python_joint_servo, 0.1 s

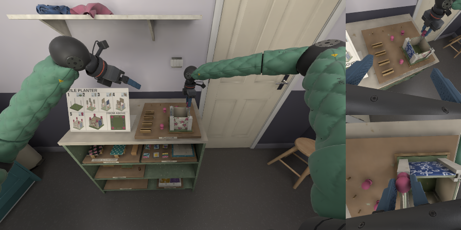R joints 110 43 -120 96 -77 72 136, 834 -263 169, 0 0 -100, -100 -2 0, 26. L joints 64 39 -38 130 -112 88 30, 676 76 411, 53 -53 -66, -69 -72 2, 110. Torso joints 699. Base. Camera 149 -18 622, 78 -15 -61, -19 -98 0
right.servo_j([1.921, 0.750, -2.099, 1.672, -1.343, 1.265, 2.368])
right.gripper.move(0.026)
left.servo_j([1.113, 0.673, -0.655, 2.265, -1.961, 1.543, 0.528])
left.gripper.move(0.110)
torso.move(0.699)
base.move(0.000, 0.000, 0.000)

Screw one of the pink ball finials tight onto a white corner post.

right.servo_j([1.929, 0.746, -2.110, 1.670, -1.334, 1.258, 2.630])
right.gripper.move(0.000)
